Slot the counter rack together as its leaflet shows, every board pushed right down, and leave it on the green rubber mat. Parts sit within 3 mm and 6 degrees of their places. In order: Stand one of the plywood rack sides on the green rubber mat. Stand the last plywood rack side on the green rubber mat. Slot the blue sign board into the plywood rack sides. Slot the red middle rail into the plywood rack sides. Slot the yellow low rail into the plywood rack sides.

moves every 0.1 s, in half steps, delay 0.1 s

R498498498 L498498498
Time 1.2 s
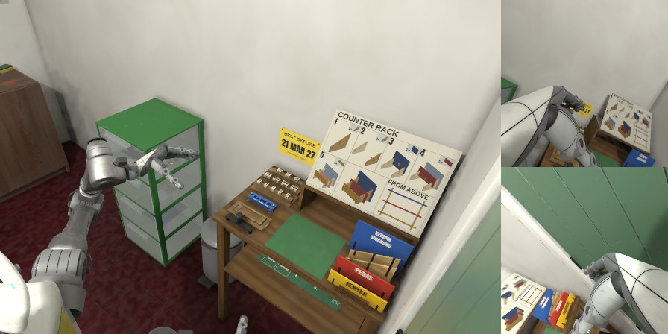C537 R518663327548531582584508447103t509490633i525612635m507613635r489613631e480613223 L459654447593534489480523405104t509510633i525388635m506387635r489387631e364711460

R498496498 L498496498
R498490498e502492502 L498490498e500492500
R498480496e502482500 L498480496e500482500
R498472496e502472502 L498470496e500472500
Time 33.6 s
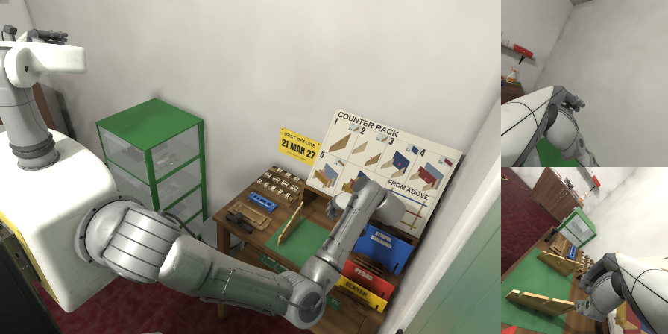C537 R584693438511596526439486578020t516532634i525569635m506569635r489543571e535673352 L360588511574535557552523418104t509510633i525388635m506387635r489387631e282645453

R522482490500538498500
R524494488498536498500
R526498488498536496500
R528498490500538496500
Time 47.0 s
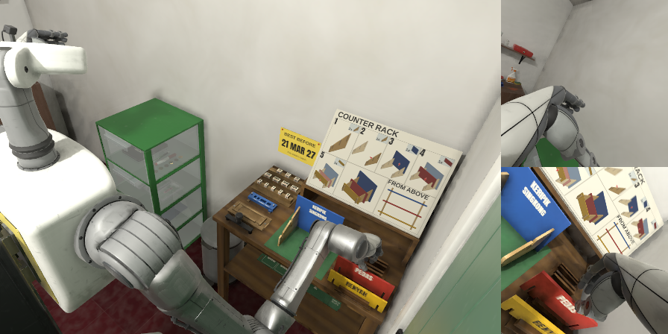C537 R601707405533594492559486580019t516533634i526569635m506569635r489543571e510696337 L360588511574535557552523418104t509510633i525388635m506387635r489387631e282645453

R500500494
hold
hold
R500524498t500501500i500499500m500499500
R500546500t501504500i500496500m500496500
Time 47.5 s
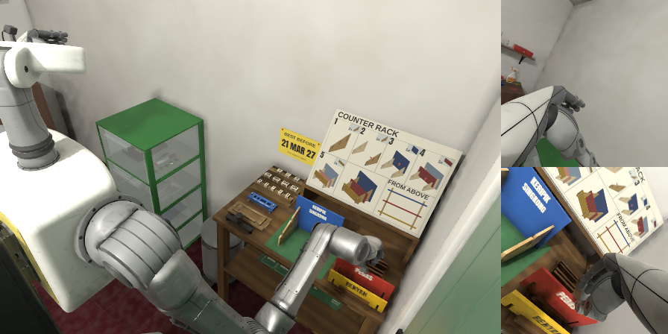C537 R601708404533594492559486580019t516533634i526569635m506569635r489543571e510697336 L360588511574535557552523418104t509510633i525388635m506387635r489387631e282645453

R500548500i500496500m500496500
R500536500t501504500i500495500m500495500
R498520498t501503500i500495500m500495500
Rt500503500i500495500m500495500
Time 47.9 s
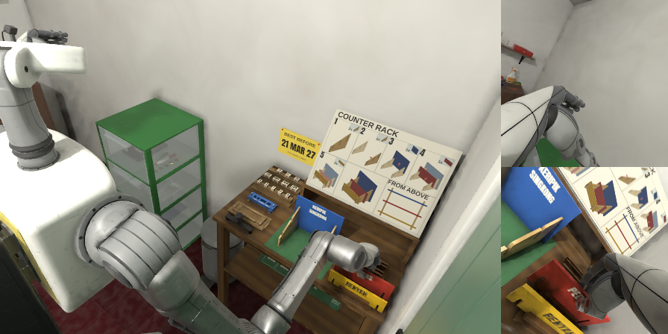C537 R601717404533594492559487580011t516537634i526564635m506564635r489543571e507698336 L360588511574535557552523418104t509510633i525388635m506387635r489387631e282645453

Rt500503500i500495500m500495500
Rt501503500i500495500m500495500
Rt499500500i500498500m500499500
Rt501507498i499498499m500498498r500500499
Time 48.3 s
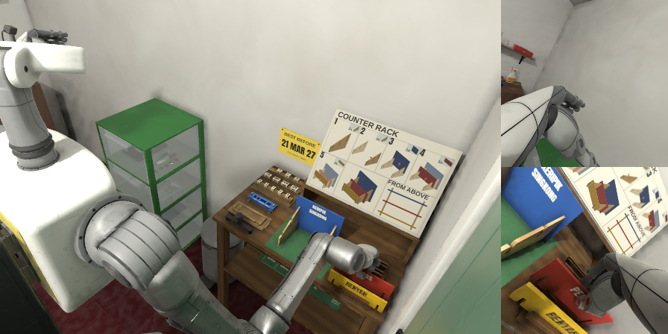C537 R601718404533594492559486580003t517539634i526559636m507559636r489543571e507699336 L360588511574535557552523418104t509510633i525388635m506387635r489387631e282645453

Rt501514495i498496497m500496496r500500497
Rt502518494i498493497m500493496
Rt501515494r500500497
Rt501515495m499492497r500500497
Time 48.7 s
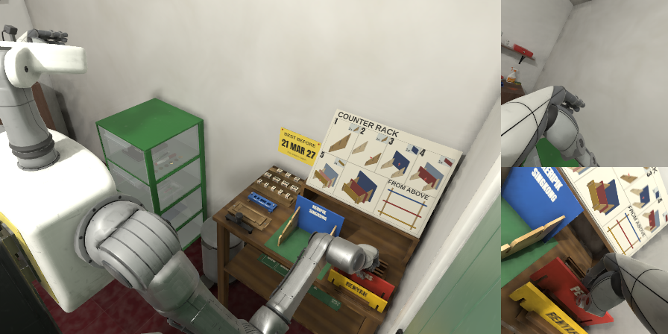C537 R601718404533594492559486580001t517541634i525559635m507559635r489543568e507699336 L360588511574535557552523418104t509510633i525388635m506387635r489387631e282645453

Rt501514495i498492497r500500497
Rt501514495r500500497
R500496498t501515495r500501497
R500480498t501515494r500501497
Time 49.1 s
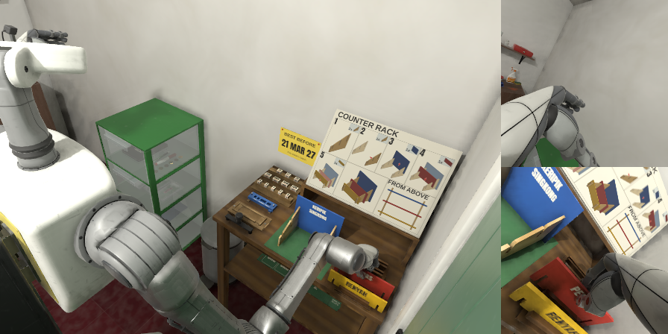C537 R601718404533594492559486580001t517541634i525558635m507559635r489543564e507699336 L360588511574535557552523418104t509510633i525388635m506387635r489387631e282645453

R500458498t501515494
R498432500t501515494r500501498
R494414506t501515495
R484410518t501515495r500501499
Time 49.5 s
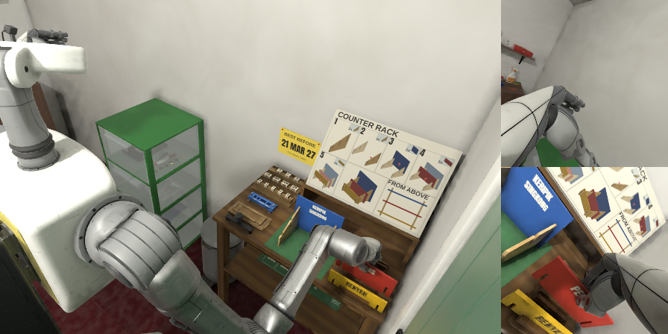C537 R601707405533594492559486580001t517541634i525558635m507558635r489545561e509697336 L360588511574535557552523418104t509510633i525388635m506387635r489387631e282645453

R470422530t501515495r499502499
R452444550t501515495m500494497
R440468568498500502500t500515495
R430488578498500504500t500515495
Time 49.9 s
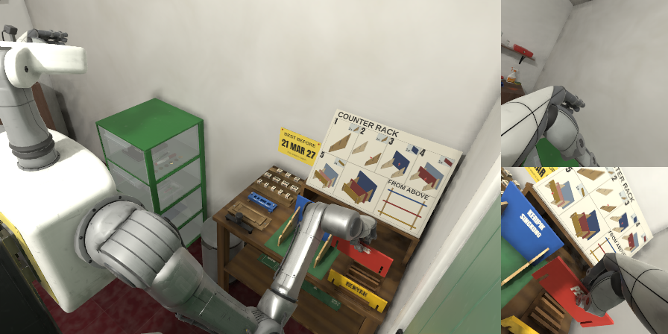C537 R593693413533594492559486580001t517541634i525558635m507558635r489547560e514694342 L360588511574535557552523418104t509510633i525388635m506387635r489387631e282645453

R428496580t500515494i499493497
R426500580498500502500t500515494
R428500578t500515494
R432502574498500502500t500515495
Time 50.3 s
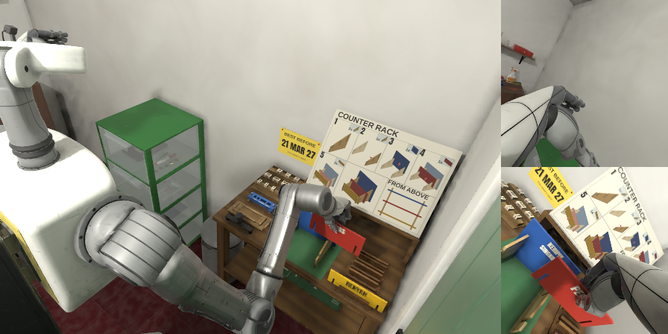C537 R578692431532594490559488580001t517541634i525558635m507558635r488547560e509696355 L360588511574535557552523418104t509510633i525388635m506387635r489387631e282645453

R438504568t500515495
R450508554t500515495
R464514538t500515495
R480512522t500515495
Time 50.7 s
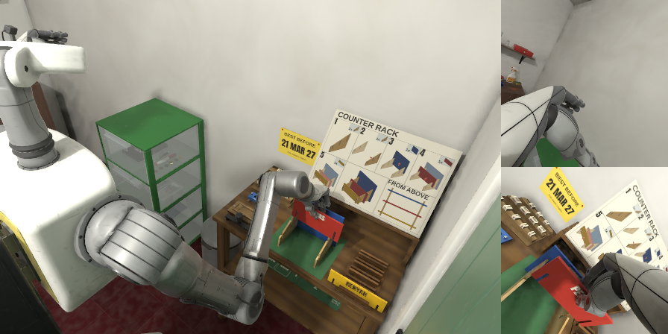C537 R566694445531594489560489580001t517541634i525558635m507558635r488547560e503697365 L360588511574535557552523418104t509510633i525388635m506387635r489387631e282645453

R490510510t500515494
Rt500515494
Rt500515494
R500498496t500515495
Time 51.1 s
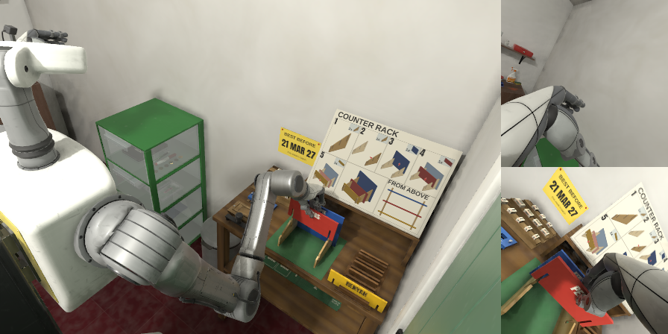C537 R563696447531595490559489580001t517541634i525558635m507558635r488547560e501697367 L360588511574535557552523418104t509510633i525388635m506387635r489387631e282645453

Rt500515495
Rt500515495
Rt500515495
Rt500515494
Rt500515494
Rt500515494
